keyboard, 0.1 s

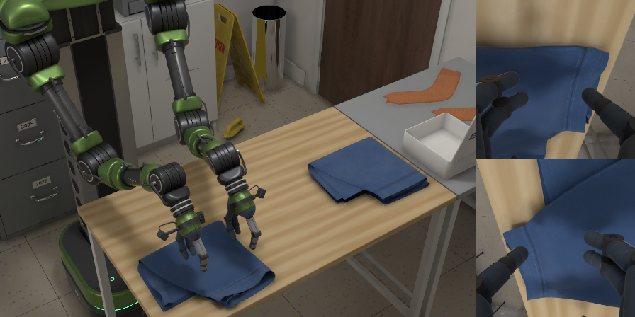R -121 1281 1196, 14 98 -15, -53 20 82, 59, tips 0 -39 146, 12 38 147, -12 38 147. L 9 1281 1274, 7 98 -17, 59 -18 -79, 61, tips 0 37 145, 12 -46 147, -12 -37 146. Base. Camera 2158, 0 62 79, 100 1 0

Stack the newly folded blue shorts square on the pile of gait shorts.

R> a11 w8 L> a10 f1 w11 x1
